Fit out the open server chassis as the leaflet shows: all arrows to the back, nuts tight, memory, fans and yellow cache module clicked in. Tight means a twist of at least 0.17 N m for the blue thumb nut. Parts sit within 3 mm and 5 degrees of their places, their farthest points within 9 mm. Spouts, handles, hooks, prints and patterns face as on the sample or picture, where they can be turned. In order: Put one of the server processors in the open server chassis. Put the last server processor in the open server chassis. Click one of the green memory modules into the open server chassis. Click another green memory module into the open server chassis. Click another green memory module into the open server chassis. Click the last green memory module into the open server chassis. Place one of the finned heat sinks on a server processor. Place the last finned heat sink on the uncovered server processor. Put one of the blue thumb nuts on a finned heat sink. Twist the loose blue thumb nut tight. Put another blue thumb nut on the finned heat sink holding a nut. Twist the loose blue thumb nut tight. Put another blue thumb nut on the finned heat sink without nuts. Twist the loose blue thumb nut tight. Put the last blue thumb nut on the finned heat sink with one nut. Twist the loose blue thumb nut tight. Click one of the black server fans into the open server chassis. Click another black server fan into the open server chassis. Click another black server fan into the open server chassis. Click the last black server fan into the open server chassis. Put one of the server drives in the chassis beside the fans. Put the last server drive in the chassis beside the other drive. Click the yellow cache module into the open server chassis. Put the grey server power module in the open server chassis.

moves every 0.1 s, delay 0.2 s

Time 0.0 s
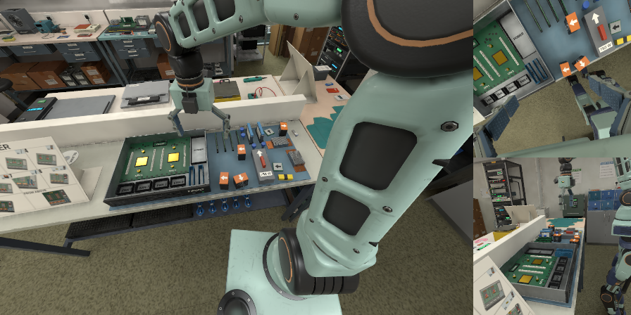C554 R474592342500600500600500492138e531498280 E505553

hold
B501502503
B502507510
B504513519
B506519528
B507525537
B508530544
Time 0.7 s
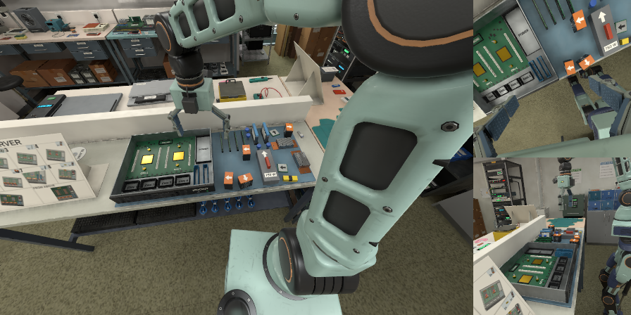C554 R474592342500600500600500492138e532498280 E505553

B509533548
B509535551
B509535551
B509534549
B509532546
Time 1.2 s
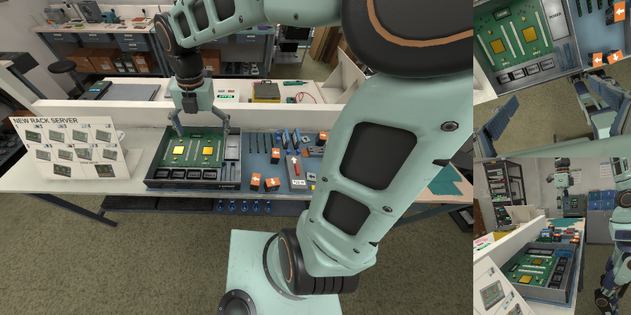C554 R474592342500600500600500492138e533498279 E505553

B508528541
B506523535
B505518527
B503511517
B501505507
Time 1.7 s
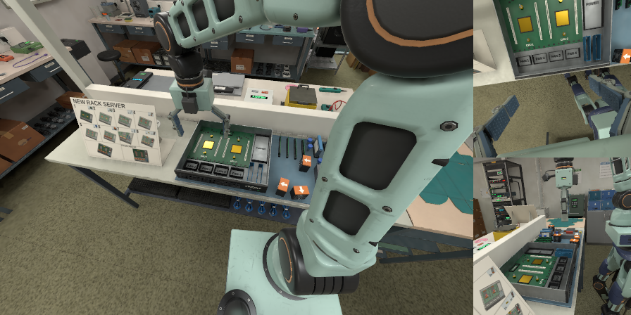C554 R474592342500600500600500492138e532498280 E505553

hold
hold
hold
hold
hold
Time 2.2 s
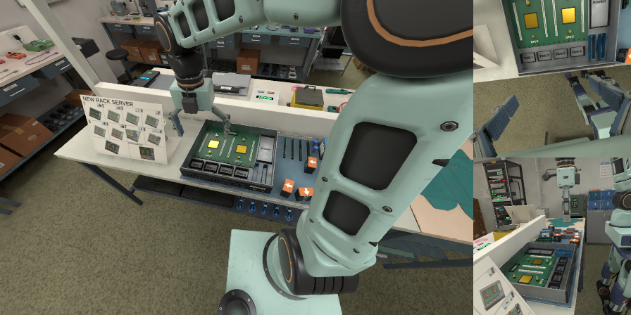C554 R474592342500600500600500492138e531498280 E505553

E496496
E486484
E477473
E477473
hold
hold
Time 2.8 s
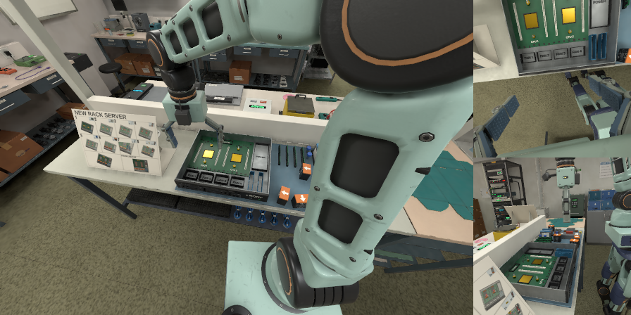C550 R468594339500600500600500498138e528500280 E501550

hold
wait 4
R501500501
R507501506
R516502515500501500500
R528504525
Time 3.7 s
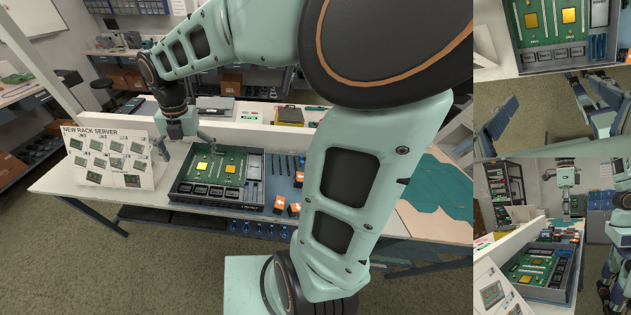C547 R464595337500600500600500501138e526500281 E499547

R540505533500502500500
R552506537500502500500
R565507539500503501500
R577509539500503501500
R587510535500503500500
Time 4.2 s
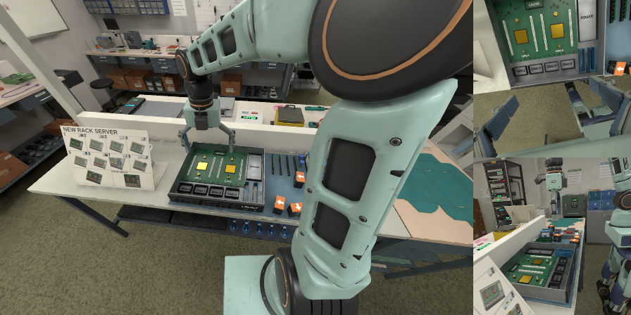C547 R481597351500600500600500499138e530501283 E499547

R594510527501503499500
R601510519501504499500e525502502
R603510509501504499500e527502501
R601510499500504499500
R595509489500503498500
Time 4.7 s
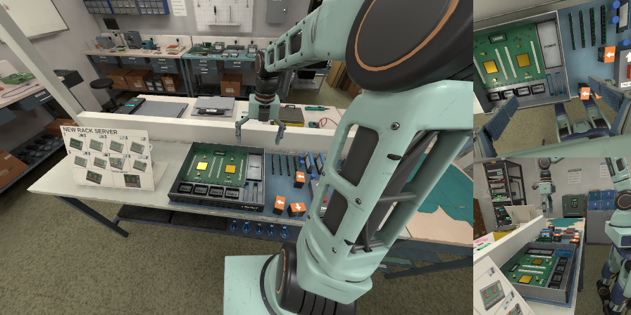C547 R529602367498600500600502493138e541502286 E499547

R587508483501503498500
R575507478501503498500
R562506477
R549505479500502498500
R534504484
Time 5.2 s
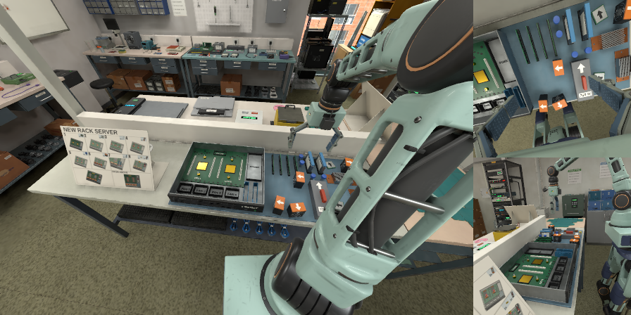C547 R578607361498600500599502487138e553503284 E499547

R519502490
R507501496
hold
hold
hold
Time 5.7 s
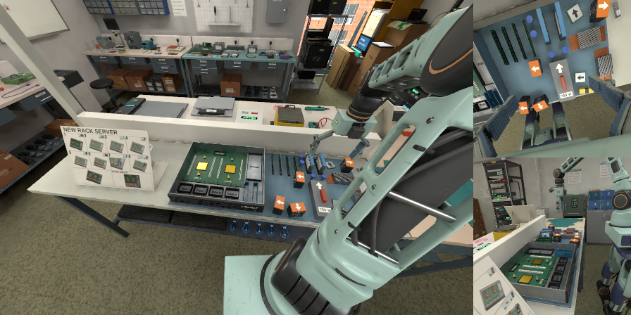C547 R594609354500600501599500485138e556503282 E499547

R504500505500499500460
R511500511499498500460
R521501520499495500460
R530501529500493500460
R536500534500492500460
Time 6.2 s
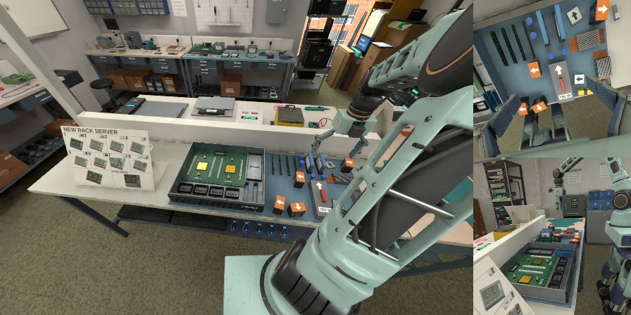C547 R596609356500600500599500487125e558505285 E499547

R538501537500491500466e532529529
R535503535500491500500
R533505532501492499500
R529509529501493499500
R525515525500494499500
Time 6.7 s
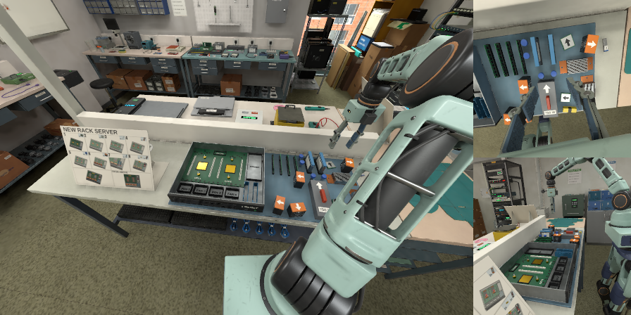C547 R615609373499600499600501502064e574518300 E499547

R522523522500495499500
R519528519501495499500
R516534516501496499500
R514539513501497499500
R510544510
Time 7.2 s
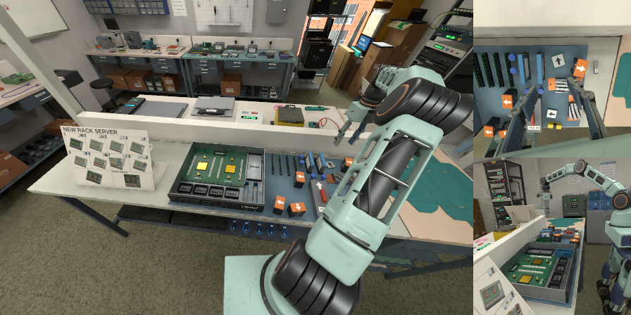C547 R628619386499600499599501513064e584537313 E499547

R507546507
R504540504
R502532502500499500500
R501521501
R500513500
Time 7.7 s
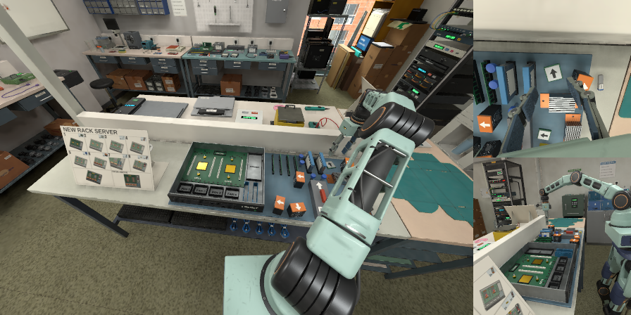C547 R633641391500600499599500516064e588551319 E499547

R500505500
hold
R500500500
hold
R500501500
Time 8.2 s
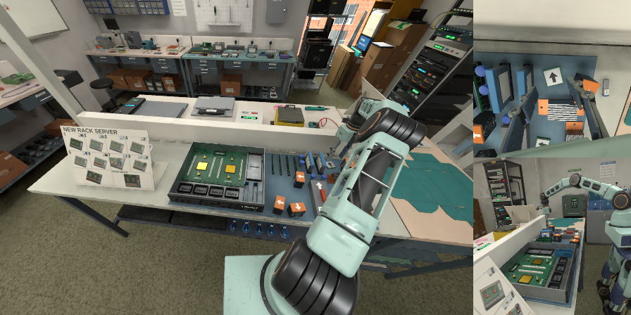C547 R633648391500600499599500517064e589554321 E499547

R502505501501501500500
R503512503
R503519502
R501522501
R501518500
R500512500
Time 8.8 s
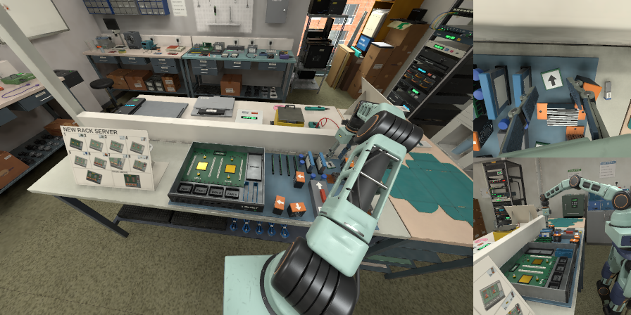C547 R634653392500600500599501516064e590557321 E499547

hold
R500501500
hold
hold
R500506500
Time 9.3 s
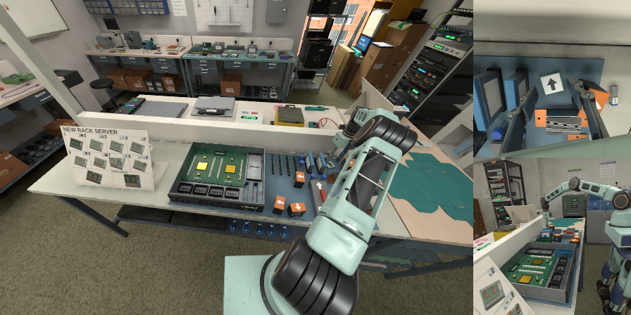C547 R635658392500600500599500516064e590560322 E499547

R500511500
R500512501
R500508501
R500505500
hold
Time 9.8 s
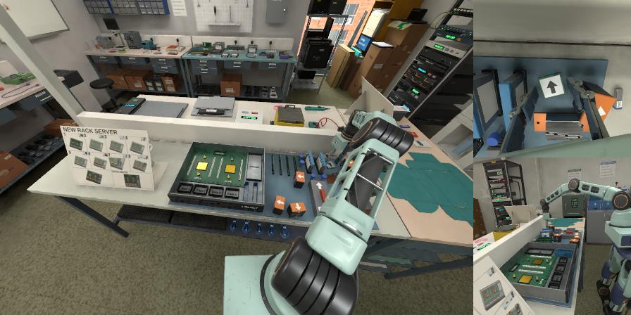C547 R634662392500600500599500516064e590562323 E499547

hold
R500500500500500500478
hold
hold
hold
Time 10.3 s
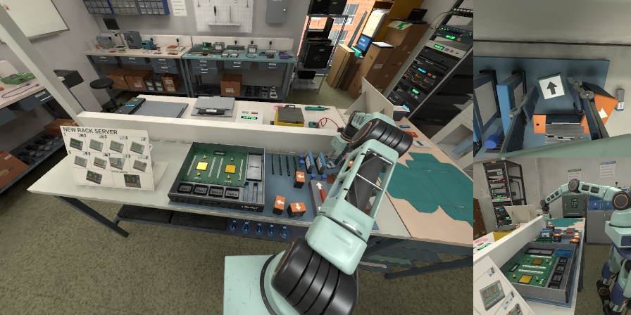C547 R635663392500600500599500516058e591563323 E499547

hold
hold
R500499500
R500494500500500500490
R499486500
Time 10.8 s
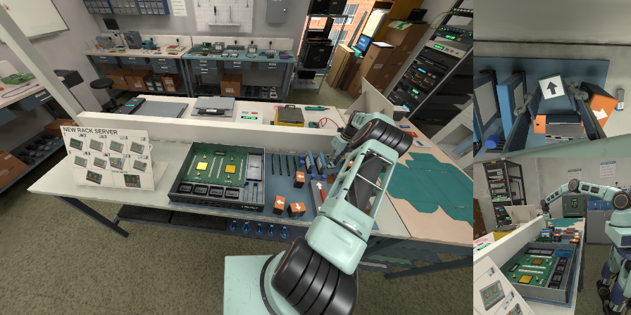C547 R635663392500600500599500516049e591563323 E499547

R497472500
R495461500500501500500
R489458500
R483462499
R476469499500501501500
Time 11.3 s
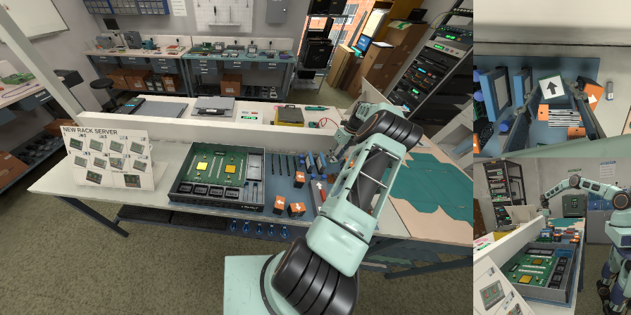C547 R633650392500600500599500515048e589556321 E499547

R470478499
R463487499499502500500e486476494
R456495500499503500500e483477495
R450498500
R446499499500502501500
